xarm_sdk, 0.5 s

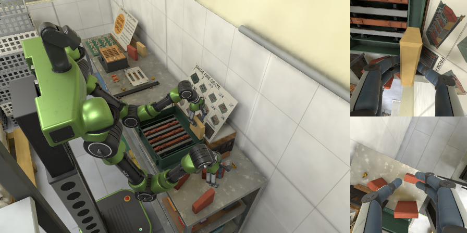R 483 -427 244, 15 -26 -95, -87 -49 0, 27, tips 0 -23 145, 12 22 146, -12 22 146. L 616 -51 206, -6 -24 -97, 100 -1 -6, 24, tips 0 22 145, 12 -20 147, -12 -20 146. Base. Camera 26 -853 1247, 34 62 -71, 88 -48 1
right.set_servo_cartesian([483.5, -426.8, 243.8, -179.9, -17.4, -60.5])
right.set_gripper_position(185)
right.move_thumb(0.0, -22.6, 145.3)
right.move_index(11.5, 21.9, 146.1)
right.move_middle(-11.5, 22.0, 146.1)
left.set_servo_cartesian([616.0, -51.2, 206.3, -176.3, 14.0, 90.1])
left.set_gripper_position(163)
left.move_thumb(0.0, 21.6, 144.9)
left.move_index(11.5, -19.6, 146.6)
left.move_middle(-11.5, -19.6, 146.4)
base.move(0.0, 0.0, 0.0)

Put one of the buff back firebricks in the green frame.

right.set_servo_cartesian([483.1, -426.6, 244.1, -179.9, -17.4, -60.5])
right.move_thumb(0.0, -22.7, 144.8)
right.move_index(11.5, 22.0, 146.1)
right.move_middle(-11.5, 22.1, 146.0)
left.set_servo_cartesian([616.0, -49.3, 182.7, -175.4, 14.1, 90.2])
left.set_gripper_position(62)
left.move_thumb(0.0, 0.5, 136.9)
left.move_index(11.5, -1.7, 139.7)
left.move_middle(-11.5, -1.7, 139.4)
